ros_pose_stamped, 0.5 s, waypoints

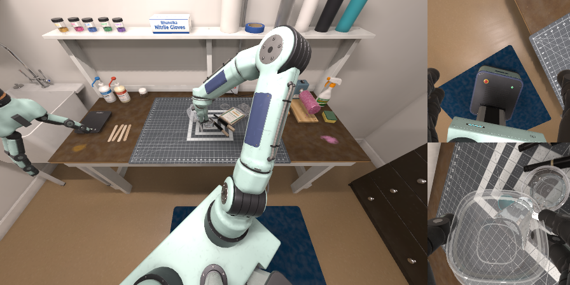R 588 -487 911, 52 -29 -80, -78 21 -58, 105, tips 0 -67 177, 15 63 178, -15 58 178. L 590 112 1119, 0 0 -100, 31 -95 0, 152, tips 0 92 177, 15 -91 178, -15 -91 178. Camera 23 -54 1507, 43 -43 -79, -71 -70 0
right_pose: {position: {x: 0.5879, y: -0.4870, z: 0.9110}, orientation: {x: -0.560, y: 0.767, z: -0.285, w: 0.132}}
right_gripper: {position: 0.1045}
right_thumb: {thumb_x: 0.0000, thumb_y: -0.0667, thumb_z: 0.1765}
right_index: {index_x: 0.0152, index_y: 0.0629, index_z: 0.1778}
right_middle: {middle_x: -0.0152, middle_y: 0.0578, middle_z: 0.1782}
left_pose: {position: {x: 0.5900, y: 0.1123, z: 1.1188}, orientation: {x: 0.988, y: 0.155, z: -0.001, w: 0.000}}
left_gripper: {position: 0.1523}
left_thumb: {thumb_x: 0.0000, thumb_y: 0.0921, thumb_z: 0.1766}
left_index: {index_x: 0.0152, index_y: -0.0906, index_z: 0.1780}
left_middle: {middle_x: -0.0152, middle_y: -0.0906, middle_z: 0.1780}

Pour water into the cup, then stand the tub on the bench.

right_pose: {position: {x: 0.5947, y: -0.4801, z: 0.8994}, orientation: {x: -0.588, y: 0.751, z: -0.299, w: 0.028}}
right_gripper: {position: 0.0899}
right_thumb: {thumb_x: 0.0000, thumb_y: -0.0430, thumb_z: 0.1760}
right_index: {index_x: 0.0152, index_y: 0.0417, index_z: 0.1774}
right_middle: {middle_x: -0.0152, middle_y: 0.0404, middle_z: 0.1774}
left_pose: {position: {x: 0.5905, y: 0.1125, z: 1.1185}, orientation: {x: 0.988, y: 0.155, z: -0.002, w: 0.000}}
